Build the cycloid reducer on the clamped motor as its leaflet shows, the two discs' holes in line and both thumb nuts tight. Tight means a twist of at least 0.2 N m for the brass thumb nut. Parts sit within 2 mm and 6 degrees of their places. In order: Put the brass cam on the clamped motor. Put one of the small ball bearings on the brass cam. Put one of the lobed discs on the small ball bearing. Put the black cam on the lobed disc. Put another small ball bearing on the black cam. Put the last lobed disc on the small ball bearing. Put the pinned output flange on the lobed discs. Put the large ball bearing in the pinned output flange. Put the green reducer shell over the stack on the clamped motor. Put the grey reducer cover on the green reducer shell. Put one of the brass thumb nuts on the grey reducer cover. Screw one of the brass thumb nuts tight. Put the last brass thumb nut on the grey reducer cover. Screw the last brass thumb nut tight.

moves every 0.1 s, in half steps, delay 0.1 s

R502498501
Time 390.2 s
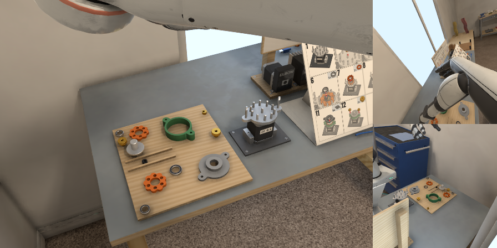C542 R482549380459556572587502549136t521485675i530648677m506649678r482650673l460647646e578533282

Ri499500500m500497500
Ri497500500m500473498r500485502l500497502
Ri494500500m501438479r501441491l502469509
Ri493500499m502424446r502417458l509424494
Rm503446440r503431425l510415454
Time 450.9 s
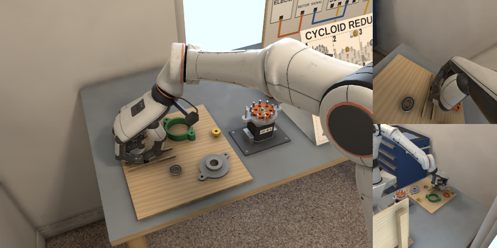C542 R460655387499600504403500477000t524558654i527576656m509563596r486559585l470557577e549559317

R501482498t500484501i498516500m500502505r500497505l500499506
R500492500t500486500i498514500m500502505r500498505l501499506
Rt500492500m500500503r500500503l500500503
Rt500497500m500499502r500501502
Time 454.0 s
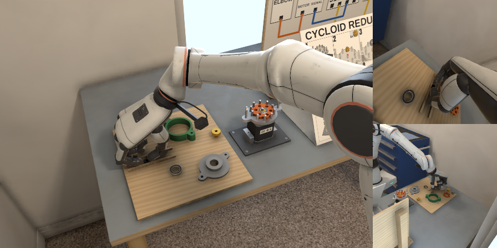C542 R461657387495599513407500463002t525550655i526584657m509562606r486557594l470556585e550558316

Rt499502500i500495500
Rt500503500i501494500
Rt500500499i500498499
R503500499t501502498i501497497m500500497r500500497l500500498
Rt501503498i501497497m500499495r500500496l501500496
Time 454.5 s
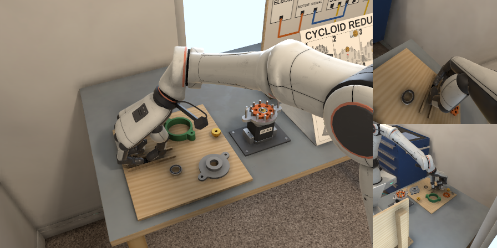C542 R461657387495599513407500463000t524551655i526580657m509562606r486557594l470556585e550558316

Rt501504499i501496498r500500496
Rm500500495r500500496l501501496
Rm500500496r500501496
Rm500500496l500501497
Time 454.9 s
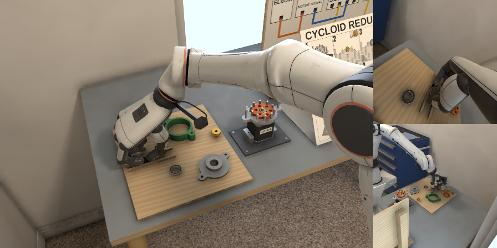C542 R461657387495599513407500463000t524552655i526580656m509562599r486557589l470556580e550558316

Rm500501497r500501497
R503498499
R503494499
R503488497
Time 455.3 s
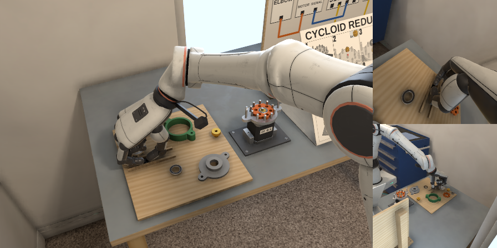C542 R461657387495599513407500463000t524552655i526580656m509563595r486558585l470557577e550558316

R503480493t501505498m500500499r499501499l500501499
R506474487i500495498m500500498r499502498l500501498
R508474475t501506497m500501497r499501497l500501497
R510478465i501494497m500501496r500501497
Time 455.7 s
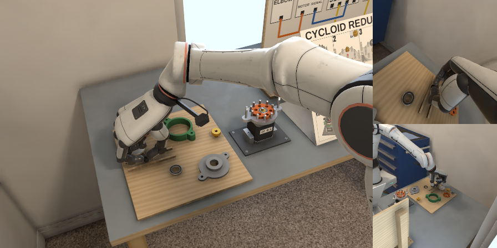C542 R461653385495599513407500463000t524552655i526580657m509563594r486559584l469558576e551557314

R514488458t501507497r500501497l500501497
R514498456
R513508460m500500498r500502498
R512514468
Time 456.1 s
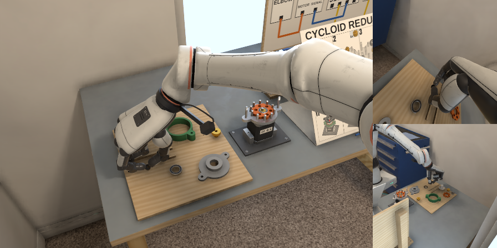C542 R464651376495599513407500463000t524552655i526580657m509564590r486560580l469559573e555554307

R509518480
R506516487
R503512493
R503508497
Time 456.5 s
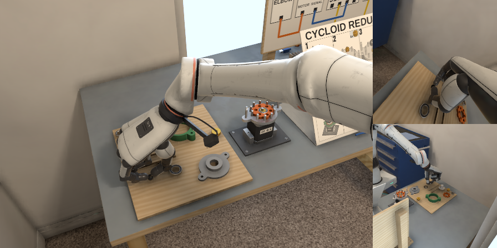C542 R465655372495599513407500463000t524552655i526580657m509564589r486561580l469559573e557553305

R502506501
R502506501
hold
Rt501504498i501496498
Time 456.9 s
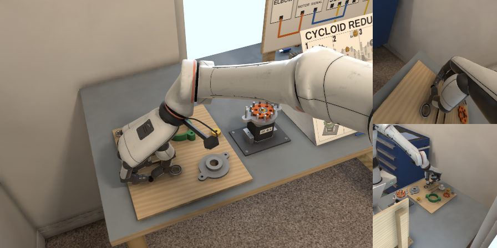C542 R465656372495599513407500463000t524552655i526580657m509564589r486561580l469559573e557553305

Rt500501500i500499500
Rt500499500i500501500
Rt500498500i500502500
Rt500497499i500503500
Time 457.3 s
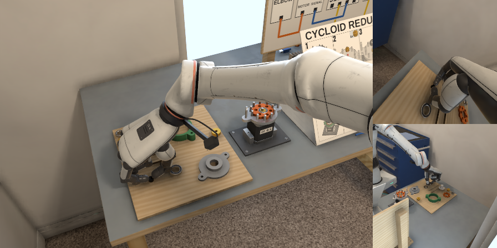C542 R465656372495599513407500463000t524551655i526580657m509564589r486561580l469559573e557553305

R501498498t500497500i499503500
Rt500493500i499508500m500499505r500499502l500499502
Rt500493500i499509500m500498510r500497508l500499505
Rm500497511r500498506l501498504
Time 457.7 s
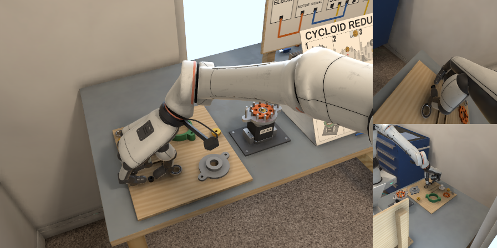C542 R465657372495599513407500463008t524546655i525587657m509563592r486560581l468559574e557553305

Rm499500509r500496506l501498507
Rm499501506r500497505l501498506
Rm500501504l500501504
Rr500500503l501500502
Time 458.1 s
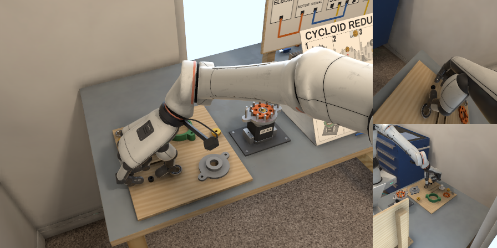C542 R465657372495599513407500463014t524542654i525592657m509562603r486556590l469556582e557553305

Rr500501502l501500502
Rr500501502
Rr500501502l500499501
Rl500499501
Rt500498500i499502500
R503494499500504500500
R503492499498512499500t500498500
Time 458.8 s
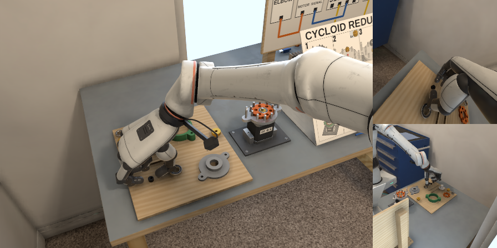C542 R465656372495599513407500463014t524541654i524592657m509562605r486557594l470555585e557553305

R502492501497520501500
R500494500497530501500
R503492499496540500500
R503492499496548500500
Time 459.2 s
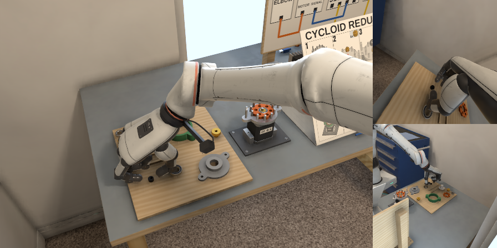C542 R465655372497599511403500477017t524540654i524594657m509562605r486557594l470555585e558552302

R502494501496554500500
R502494501497554501500
R502494501497552501500
R503494499497548503500
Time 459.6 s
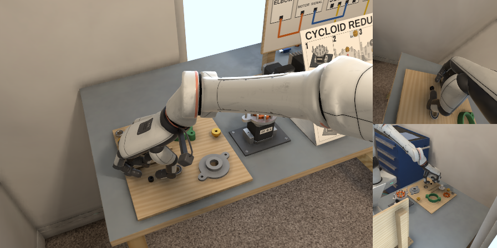C542 R466655372502600507401500516017t524540654i524594657m509562605r486557594l470555585e562550296

R503496499497544503500
R502496501499540502500
R504498502499540502500
R502496501499538502500
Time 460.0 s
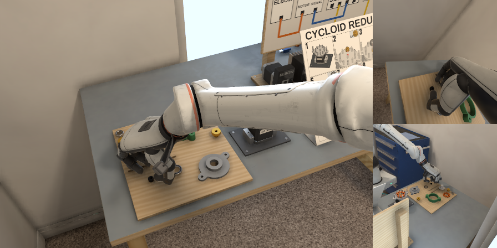C542 R466654372502600502415500552017t524540654i524594657m509562605r486557594l470555585e565549291

R503496499499538502500
R503498499499534502500
R504500502499526502500
R502500501500518500500
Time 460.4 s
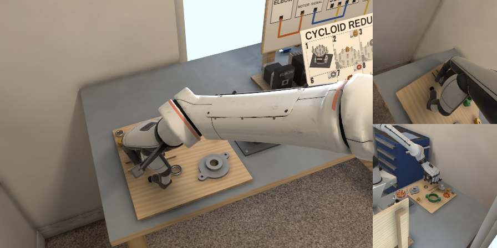C542 R466654372500600500432500573017t524540654i524594657m509562605r486557594l470555585e566549290

R503498499500512500500
hold
R502498501
hold
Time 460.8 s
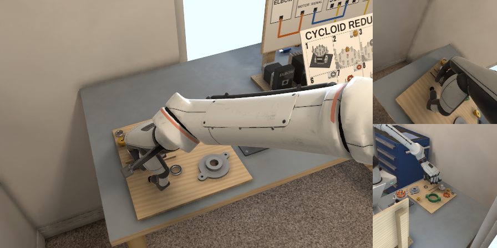C542 R466654372500600500437500578017t524540654i524594657m509562605r486557594l470555585e566549290

hold
hold
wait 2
R503500499500506500500t501506500i501495499
R505500498500514500500
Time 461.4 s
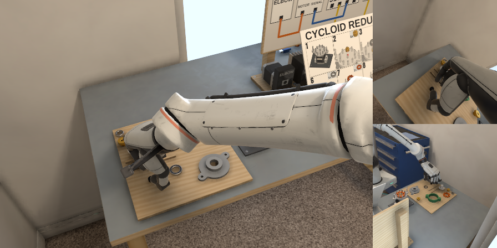C542 R466654372500600500438500579015t524541654i524593657m509562605r486557594l470555585e566549290

R505500498500522500500t500505500i501495500
R505500498500526500500t500503498i500496498m500500499r500500499l501500499
R504506500500522500500t500498500i500499500m500500501r499500500l501500500
R504512500500516500500t500499499i500497499m500500501
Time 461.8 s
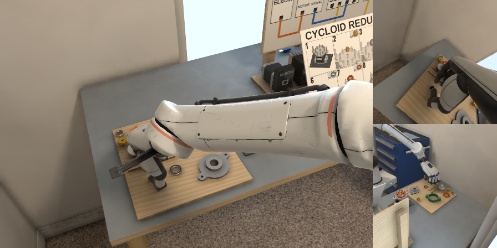C542 R467655372500600500451500587007t525546653i525587655m509562604r486557593l470555584e565549289

R503512499500508500500t501507497i502490496m500500497r500501497l500501497
R501508498t500502500i500498500m499500500r500501500l500500499
Rt499499502i499503502r500500501l500500501
R502502501t499496503
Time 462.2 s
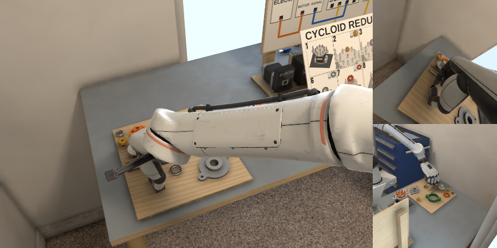C542 R467657372500600500456500590004t525548653i526584655m509561605r486557593l470555584e564549290

hold
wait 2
Rt500507500i500495500
hold
R503498499t500506500i501495500
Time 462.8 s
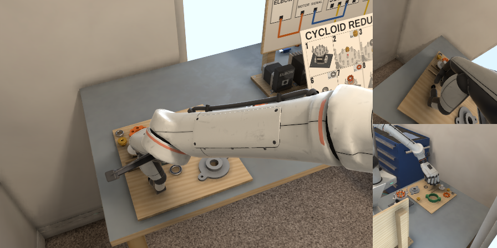C542 R467657372500600500456500590003t524549655i525585657m508561605r486557594l469556585e564549290

Rt500503500i501495500
Rt500502500i501495500
Rt500498499i500499499
Rt500501498i500497498m500501499r500500499l501500499
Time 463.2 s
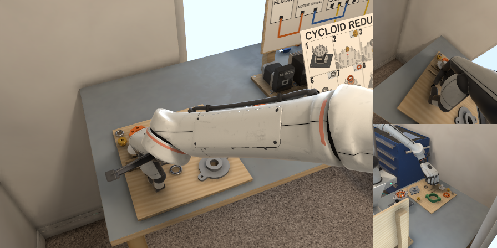C542 R468657372500600500456500590000t524553655i526581658m508561605r486557594l469556585e564549290

Rt501502498i500497498m501500496r500500496l501500496
Rt500503499i500496499m501500495
Rm500500495r500500496l501501496
Rm500500496r500501496l501501497
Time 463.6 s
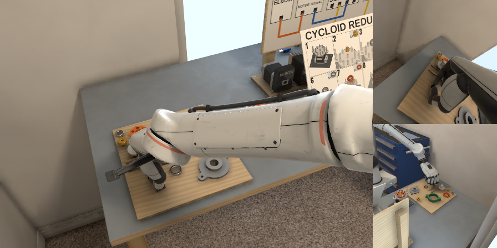C542 R468657372500600500456500590000t524552654i526580656m509562601r486557591l470556582e564549290

Rt501504498m500501496l500501497
Rr500501497
R503494499
R503486499
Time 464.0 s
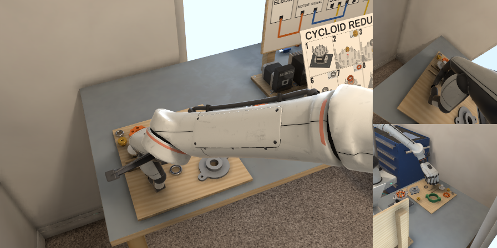C542 R468657372500600500456500590000t524552655i526580657m509563596r486558586l470557578e564549290

R504472502500502500500t501505498i501496498m500500499r500501498l501501499
R507456503i501495497m500500498r500501497l500501498
R518442510t500504499i500497498m500500497l500501497
R530430515t500503499m500500499r499501499l500500499
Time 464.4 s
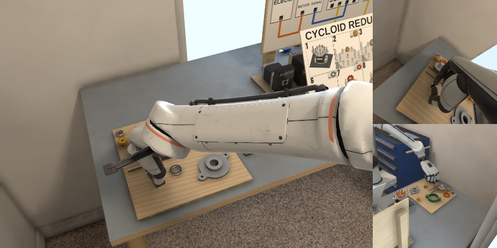C542 R469650372500600500457500590000t524552654i526580657m509563594r486559584l469558576e568549288

R547426522500502500500
R561426530t501504498
R574432536i501496498m500500499r500501499
R580442541499502497500t501505498m500501498r500501498l501501499
